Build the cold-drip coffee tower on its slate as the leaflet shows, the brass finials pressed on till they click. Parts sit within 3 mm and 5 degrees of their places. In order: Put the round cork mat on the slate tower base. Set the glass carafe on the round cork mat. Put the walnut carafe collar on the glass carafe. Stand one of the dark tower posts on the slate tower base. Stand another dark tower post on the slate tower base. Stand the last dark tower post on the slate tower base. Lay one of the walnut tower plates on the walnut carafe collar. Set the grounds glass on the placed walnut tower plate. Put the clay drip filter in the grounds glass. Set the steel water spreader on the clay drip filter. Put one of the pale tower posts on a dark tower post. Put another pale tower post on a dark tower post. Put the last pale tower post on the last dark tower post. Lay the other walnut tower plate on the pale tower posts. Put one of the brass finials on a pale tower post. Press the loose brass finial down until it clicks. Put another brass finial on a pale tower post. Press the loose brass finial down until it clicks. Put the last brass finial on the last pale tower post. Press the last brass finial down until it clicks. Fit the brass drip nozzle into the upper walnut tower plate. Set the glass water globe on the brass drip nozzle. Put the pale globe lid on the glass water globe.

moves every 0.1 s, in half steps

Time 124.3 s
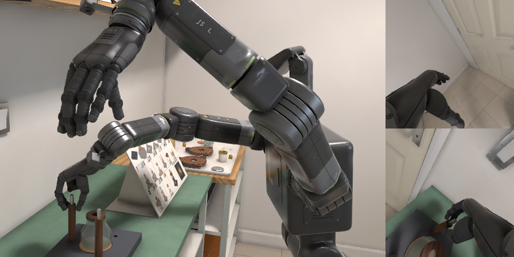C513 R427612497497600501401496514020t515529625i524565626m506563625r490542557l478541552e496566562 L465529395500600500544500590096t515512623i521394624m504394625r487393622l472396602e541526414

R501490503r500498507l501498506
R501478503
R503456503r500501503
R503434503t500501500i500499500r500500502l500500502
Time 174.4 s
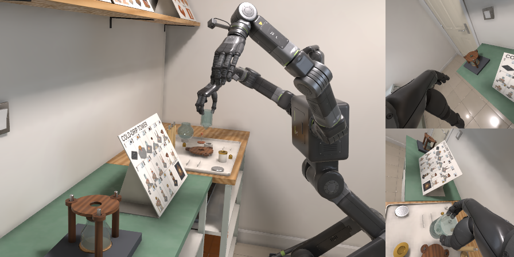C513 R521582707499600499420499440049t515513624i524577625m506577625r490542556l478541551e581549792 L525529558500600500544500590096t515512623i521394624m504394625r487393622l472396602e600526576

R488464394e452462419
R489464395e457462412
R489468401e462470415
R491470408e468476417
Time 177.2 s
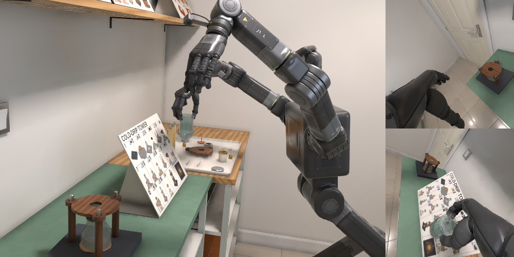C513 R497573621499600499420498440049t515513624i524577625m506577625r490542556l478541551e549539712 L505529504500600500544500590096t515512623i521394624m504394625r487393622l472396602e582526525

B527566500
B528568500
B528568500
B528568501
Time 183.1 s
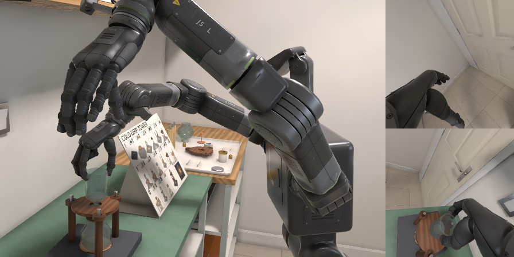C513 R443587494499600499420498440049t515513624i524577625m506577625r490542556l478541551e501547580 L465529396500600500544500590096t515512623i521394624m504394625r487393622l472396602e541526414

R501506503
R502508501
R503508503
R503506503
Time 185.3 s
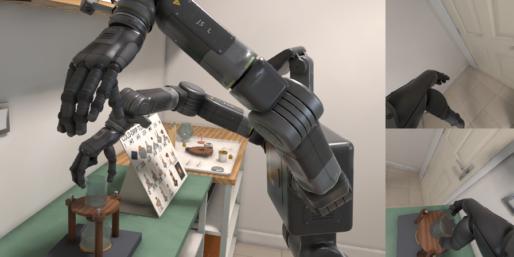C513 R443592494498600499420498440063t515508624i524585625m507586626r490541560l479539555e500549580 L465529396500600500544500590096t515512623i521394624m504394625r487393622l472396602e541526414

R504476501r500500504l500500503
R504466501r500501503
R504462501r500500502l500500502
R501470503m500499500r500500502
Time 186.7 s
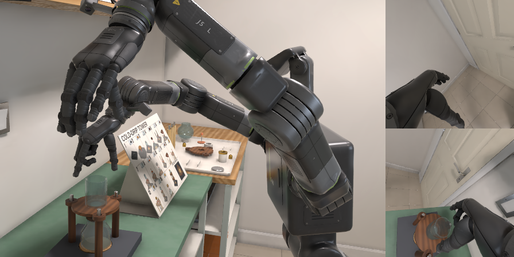C513 R443584494499600499420498440068t515492624i518604625m505547590r490540566l478539560e501546579 L465529396500600500544500590096t515512623i521394624m504394625r487393622l472396602e541526414

Rm501496488
Rm500499494
Rm500500495
R504496506t500504501i500491501
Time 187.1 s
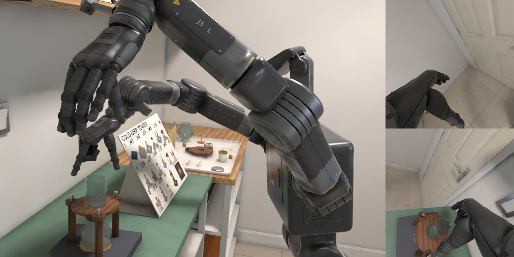C513 R443584494499600499420498440071t515488623i515605624m506544575r490540566l478539560e501546579 L465529396500600500544500590096t515512623i521394624m504394625r487393622l472396602e541526414

R508496514t500510501i500486501
R515494527t500511501i500485501e505490526
R525492546t500513500i500487500e511486549
R535490565t500512500i500487500e516484569
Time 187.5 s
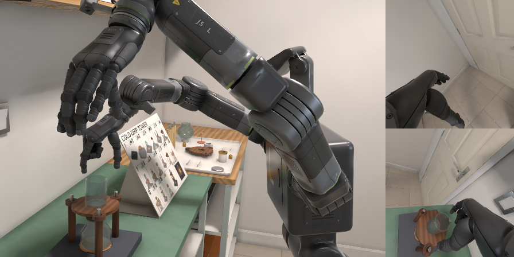C513 R445584499498600499420498440050t515501624i515587625m506544574r490540566l478539560e502544585 L465529396500600500544500590096t515512623i521394624m504394625r487393622l472396602e541526414

R542490581t500512500i500488500
R544488586t500512500i500488500
R540488578t500511500i500489500
R532490560t500510500i500495500
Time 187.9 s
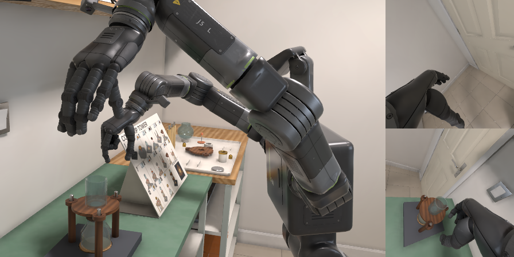C513 R453582515498600498420497440027t515516624i515572625m506544574r490540566l478539560e507543602 L465529396500600500544500590096t515512623i521394624m504394625r487393622l472396602e541526414

R523494541t500509500i500496500
R516496525t500500499i500496500
R509496516t500499500i500499500
R505496510t500503500i500499500
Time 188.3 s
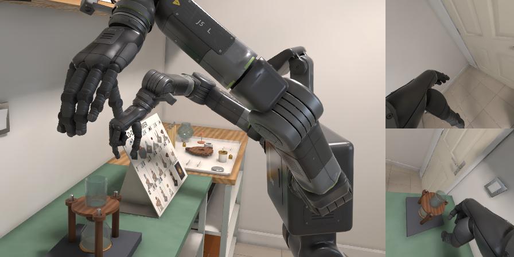C513 R457581521498600499420498440020t515521624i515568625m506544574r490540566l478539560e509544609 L465529396500600500544500590096t515512623i521394624m504394625r487393622l472396602e541526414

Rt500507500i500495499m500500499l501500499
Rt500501500i499500500m501500500l501500500
Rt500501500i500499500m500500501
Ri500502500m500500501
Rt500502500i500501500
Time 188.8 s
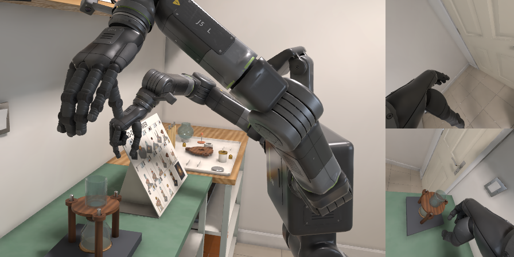C513 R457581522498600499420498440016t515525624i515567625m506543574r490540566l479539560e510544609 L465529396500600500544500590096t515512623i521394624m504394625r487393622l472396602e541526414

B499498500
B497492500
B494485500
B491479500
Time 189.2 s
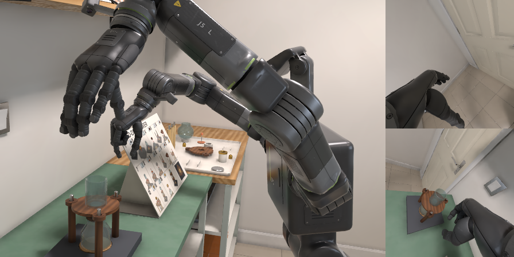C513 R458581524498600499420498440015t515526624i515568625m506543575r490540566l479539560e511544612 L466530398500600500544500590096t515512623i521394624m504394625r487393622l472396602e542526417

B488473500
B486467500
B484461500
B481456500
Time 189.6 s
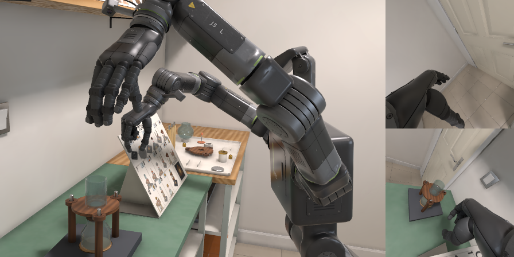C513 R463581538498600499420498440015t515526624i515568625m506543574r490540566l479539560e516544626 L472529413500600500544500590096t515512623i521394624m504394625r487393622l472396602e547526431

B479451500
B477446500
B476442500
B475440500
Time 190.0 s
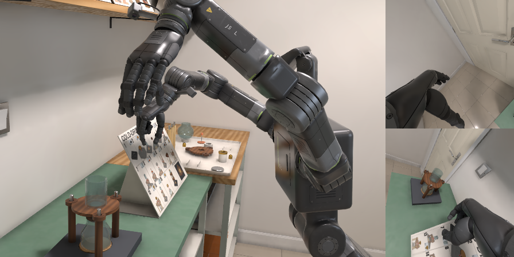C513 R472581561498600499420498440015t515526624i515568625m506543574r490540566l479539560e525544649 L481529435500600500544500590096t515512623i521394624m504394625r487393622l472396602e556526454

B473436500
B472434500
B471432500
B471432500
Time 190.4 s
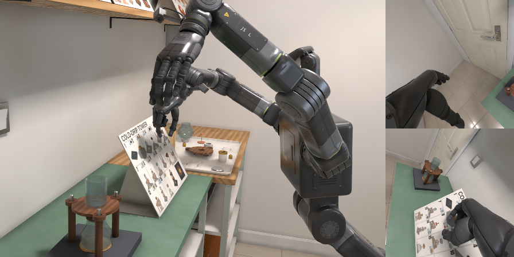C513 R483581589498600499420498440015t515526624i515568625m506543574r490540566l479539560e535544677 L491529463500600500544500590096t515512623i521394624m504394625r487393622l472396602e567526482

B471431500
B472432500
B472433500
B472433500
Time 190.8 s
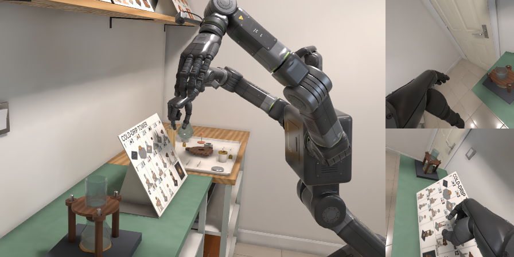C513 R494581618498600499420498440015t515526624i515568625m506543575r490540566l479539560e547544706 L502529493500600500544500590096t515512623i521394624m504394625r487393622l472396602e578526511

B473437500
B474440500
B476444500
R503498499 B478448500
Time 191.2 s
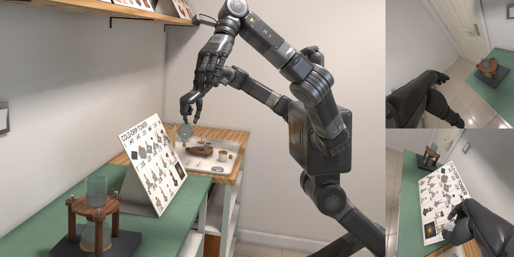C513 R504581645498600499420498440015t515526624i515568625m506543574r490540566l479539560e557544732 L513529519500600500544501590096t515512623i521394624m504394625r487393622l472396602e588526537

B480452500
B483458500
B485462500
B487468500
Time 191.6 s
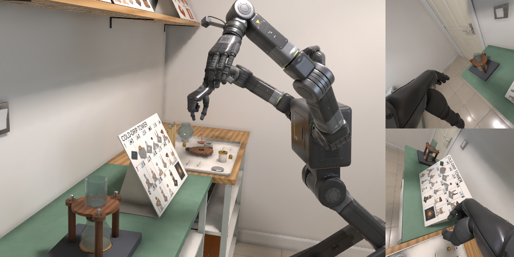C513 R511581664498600499420498440015t515526624i515568625m506543574r490540566l479539560e564544751 L520529538500600500544500590096t515512623i521394624m504394625r487393622l472396602e595526556

B489475500
B492482500
B495488500
B498494500
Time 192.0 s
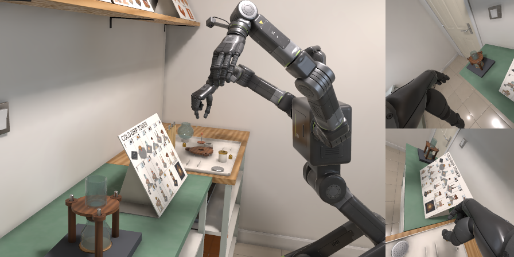C513 R515581673498600498420498440015t515526624i515568625m506543574r490540566l479539560e567544760 L523529547500600500544501590096t515512623i521394624m504394625r487393622l472396602e598526565

hold
hold
hold
hold
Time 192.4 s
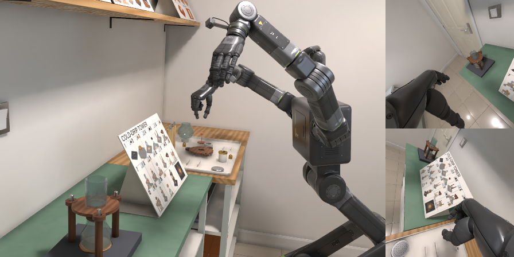C513 R514581672498600499420498440015t515526624i515568625m506543574r490540566l479539560e567544760 L523529547500600500544500590096t515512623i521394624m504394625r487393622l472396602e598526565

hold
hold
hold
hold
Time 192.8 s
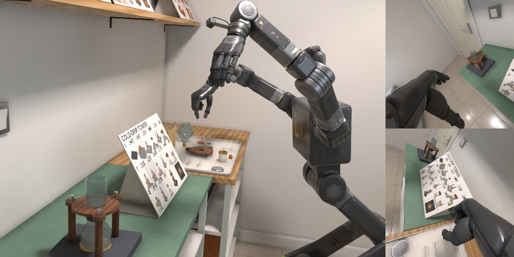C513 R515581673498600499420498440015t515526624i515568625m506543574r490540566l479539560e567544760 L523529547500600500544500590096t515512623i521394624m504394625r487393622l472396602e599526565

R503500514
R504504529
R504510555
R506514578
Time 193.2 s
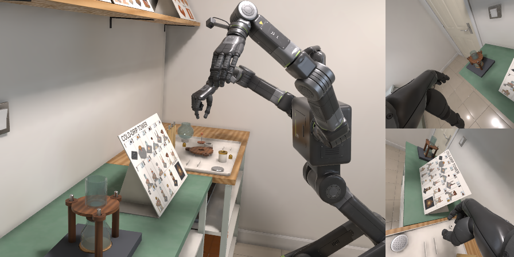C513 R515583680498600499420498440015t515526624i515568625m506543575r490540566l479539560e569545765 L523529547500600500544500590096t515512623i521394624m504394625r487393622l472396602e599526565

R507518597e536528574
R507522608e546530580
R508524612e551532578
R508524612
